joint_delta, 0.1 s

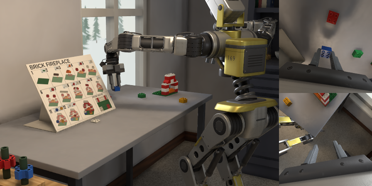R joints 115 60 -107 117 -71 77 -26, 391 -196 183, 3 23 -97, 99 -16 0, 50. L joints 95 54 -107 70 -79 92 18, 470 397 76, -24 -1 -97, 6 -100 0, 30. Torso joints 309. Base. Camera -1263 1273 479, 84 -50 -22, -51 -86 0

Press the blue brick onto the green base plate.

R500500500500500500500500 L497454515527520499599470 B500500500
